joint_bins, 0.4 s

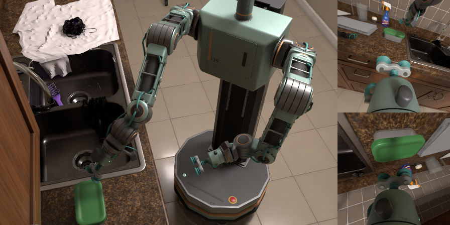R joints 119 -15 4 65 24 -13 32, 796 -168 299, 68 -27 -69, 46 88 10, 40. L joints 116 11 2 119 -69 40 97, 565 89 259, 73 -64 -24, -66 -75 0, 40. Torso joints 722. Camera 1261 420 1386, -57 -35 -74, -53 85 0

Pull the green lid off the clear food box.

87 125 109 61 111 97 93 255 58 149 187 71 123 114 85 255 128
